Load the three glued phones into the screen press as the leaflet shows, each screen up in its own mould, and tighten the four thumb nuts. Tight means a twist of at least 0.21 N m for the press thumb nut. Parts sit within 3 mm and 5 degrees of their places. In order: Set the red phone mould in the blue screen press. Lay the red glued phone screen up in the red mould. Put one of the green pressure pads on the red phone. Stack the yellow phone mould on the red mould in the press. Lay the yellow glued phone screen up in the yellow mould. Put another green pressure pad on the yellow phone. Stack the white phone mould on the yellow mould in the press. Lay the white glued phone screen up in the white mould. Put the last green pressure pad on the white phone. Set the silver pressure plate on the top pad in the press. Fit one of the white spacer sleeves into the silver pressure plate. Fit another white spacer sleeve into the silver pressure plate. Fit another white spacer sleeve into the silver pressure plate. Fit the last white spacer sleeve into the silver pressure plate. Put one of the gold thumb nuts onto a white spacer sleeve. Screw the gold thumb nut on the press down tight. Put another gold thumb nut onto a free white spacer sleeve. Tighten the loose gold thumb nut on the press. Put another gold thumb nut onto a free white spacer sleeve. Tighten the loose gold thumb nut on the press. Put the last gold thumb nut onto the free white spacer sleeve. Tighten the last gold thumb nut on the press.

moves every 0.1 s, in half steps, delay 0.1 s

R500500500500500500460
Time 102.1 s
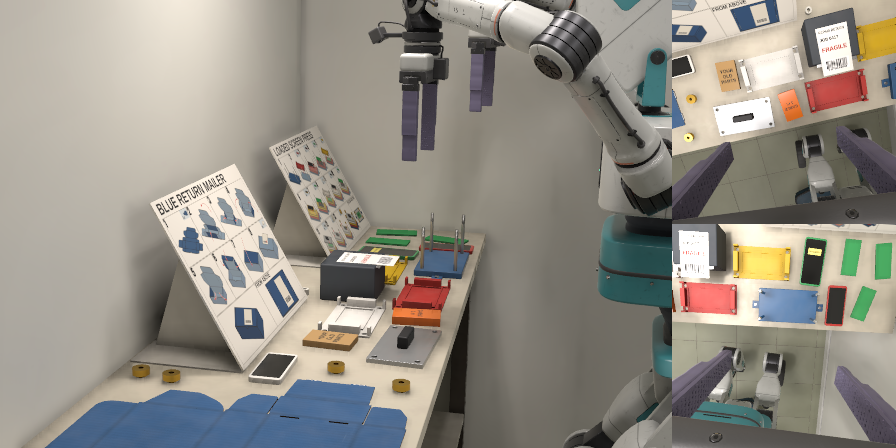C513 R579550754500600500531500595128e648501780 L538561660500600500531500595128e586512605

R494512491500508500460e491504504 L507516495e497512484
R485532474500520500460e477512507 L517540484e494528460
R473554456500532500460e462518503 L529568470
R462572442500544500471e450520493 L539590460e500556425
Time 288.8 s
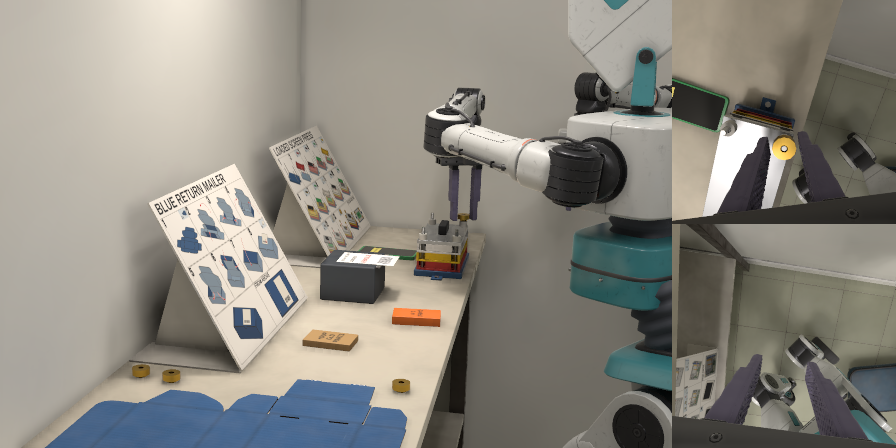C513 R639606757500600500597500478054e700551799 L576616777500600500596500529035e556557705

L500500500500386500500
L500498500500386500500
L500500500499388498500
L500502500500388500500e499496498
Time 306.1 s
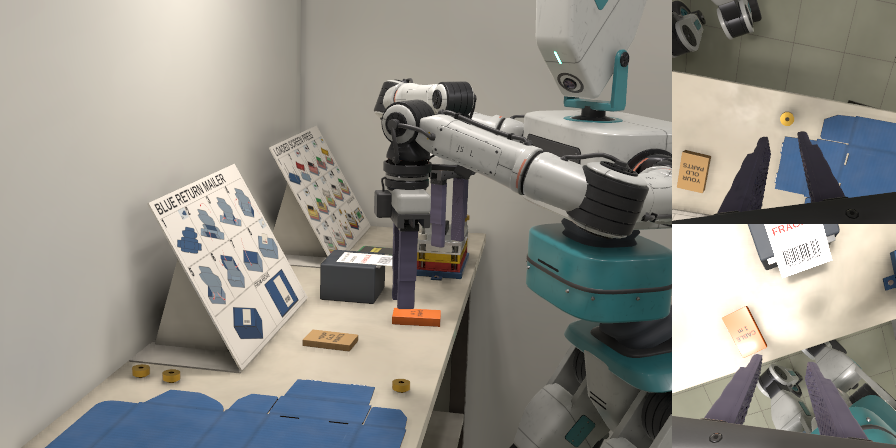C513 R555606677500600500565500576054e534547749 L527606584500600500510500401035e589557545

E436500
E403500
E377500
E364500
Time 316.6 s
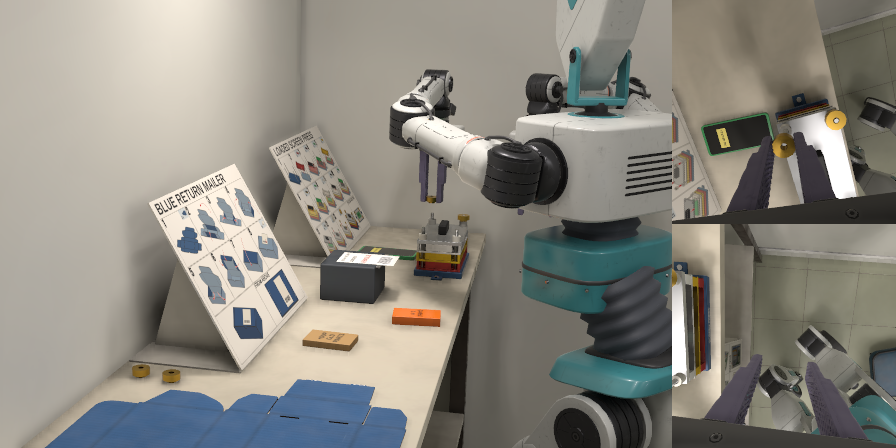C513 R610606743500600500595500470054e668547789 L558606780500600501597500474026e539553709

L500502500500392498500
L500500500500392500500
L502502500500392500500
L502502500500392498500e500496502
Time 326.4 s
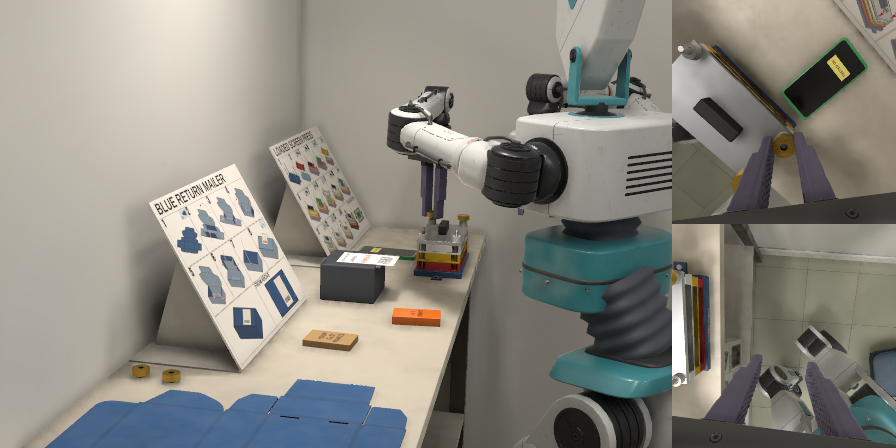C513 R610606743500600500595500470054e668547789 L558616781500600500435500576025e538557709

L500500500500600500500e502498502
L500500500500618500500
L500500500500620500500
L500500502500620500500
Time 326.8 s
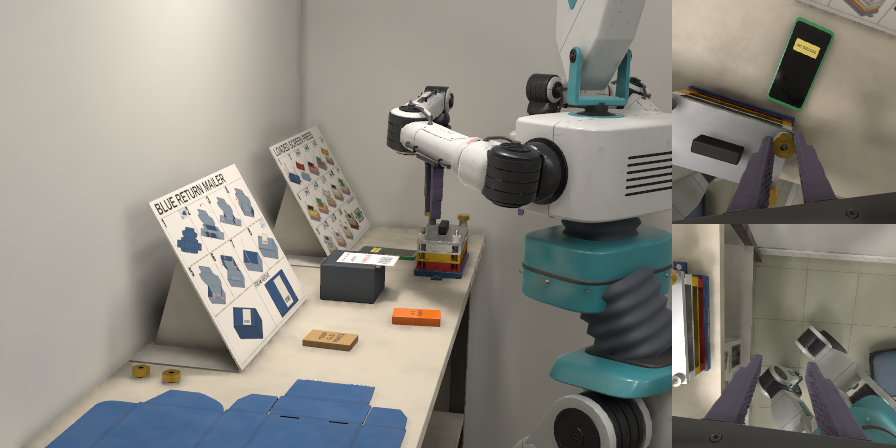C513 R610606743500600500595500470054e668547789 L558616781500600500488500599025e538557709

L500500502500620500500e502500500
L500500502500620500500
L500500502502620500500
L500500502502620500500e498498500
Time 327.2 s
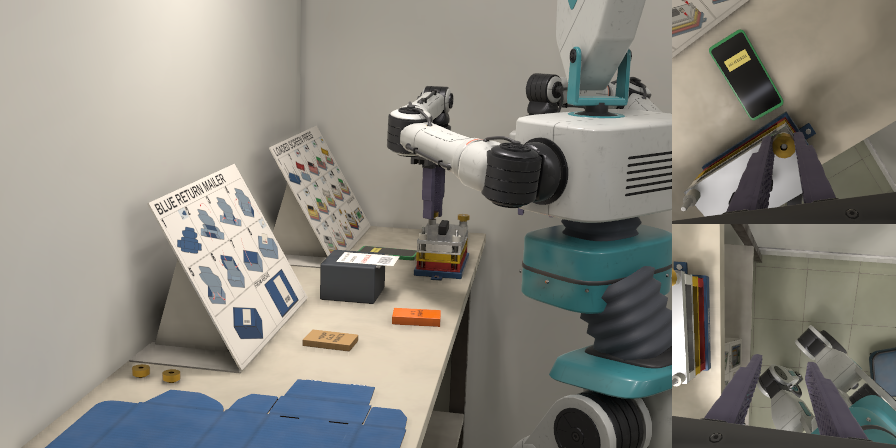C513 R610606743500600500595500470054e668547789 L558616781500600500570500571025e538557709

L500500502500620500500
L500500502500620500500
L500500502502620500500
L500500502502620500500e498496500
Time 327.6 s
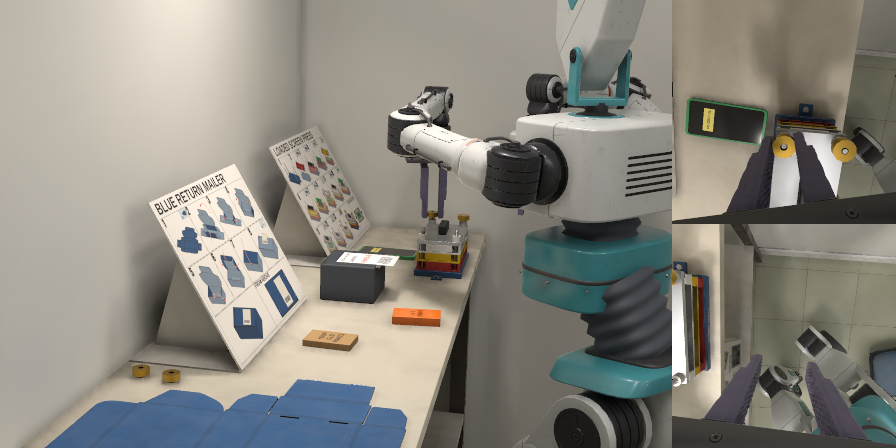C513 R610606743500600500595500470054e668547789 L558616781500600500599500490025e538558709

L500500502500620500500
L502500502502620500500
L502500502502620500500
L502500502500620500500e502500500
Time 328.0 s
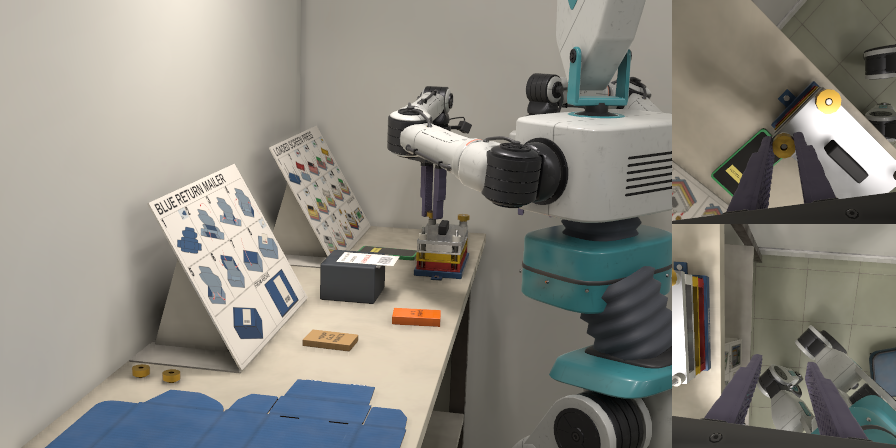C513 R610606743500600500595500470054e668547789 L558616781500600500563500423025e538558709

L502500502502620500500
L502500502502620500500
L502500500500622500500e500496498
L502500500500622500500
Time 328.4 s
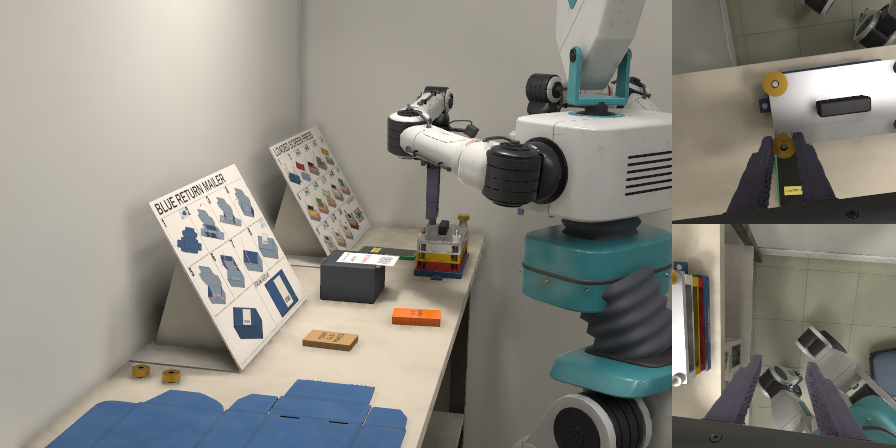C513 R610606743500600500595500470054e668547789 L558616781500600500468500405025e538559709

L502500500500620500500
L502500500500620500500
L500500500500612500510
L500500500500570500500e498496498
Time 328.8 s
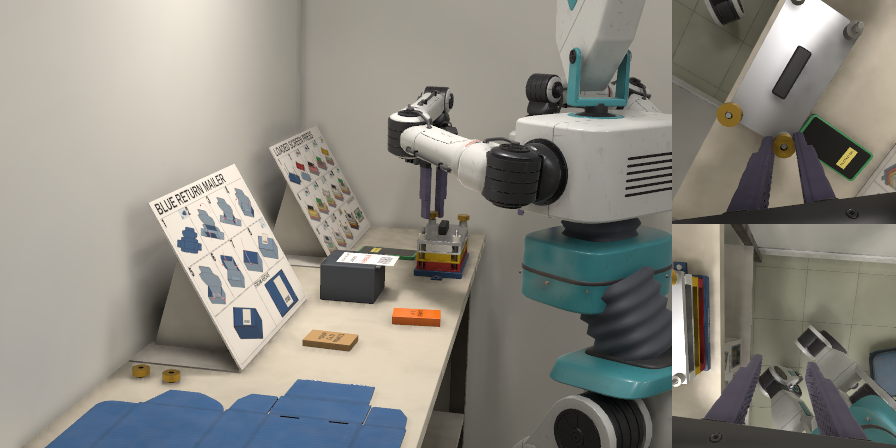C513 R610606743500600500595500470054e668547789 L558616781500600500410500456025e538559709

L500500500500526500500
hold
hold
hold
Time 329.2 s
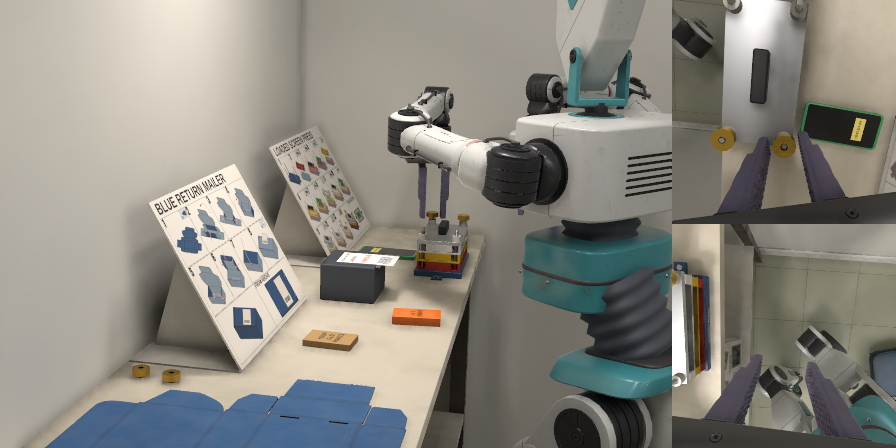C513 R610606743500600500595500470054e668547789 L558616781500600500400500498035e538558709

hold
hold
L500500500500452500500
L500500500500406500500
L500500500500390500500
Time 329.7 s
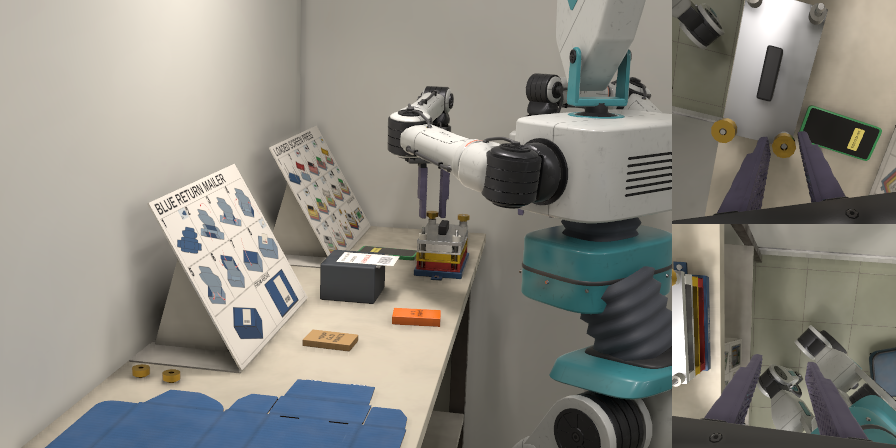C513 R610606743500600500595500470054e668547789 L558616781500600500404500473035e538558709

L500500500500388500500e500496500
L500500500500386500500
L500500500500386500500
L500500500500388500500e500498500
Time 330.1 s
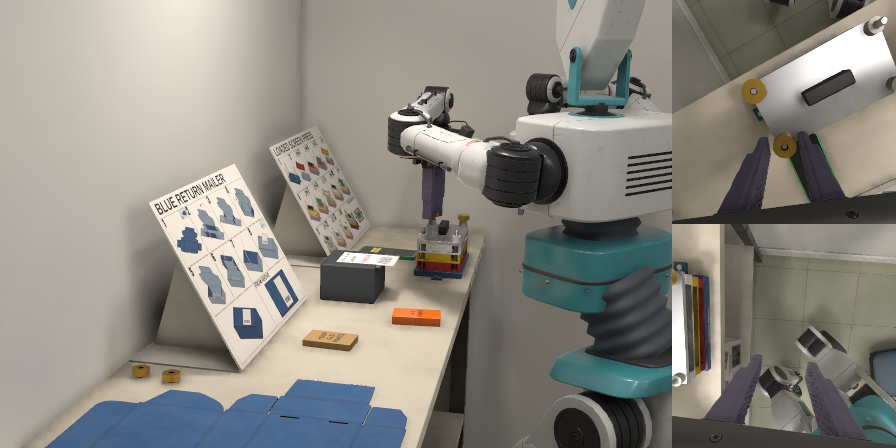C513 R610606743500600500595500470054e668547789 L558616781500600500456500410035e538558709

L500500500500388500500
L500500500500388500500
L500502500500388500500e499494496
L500500500500388500500
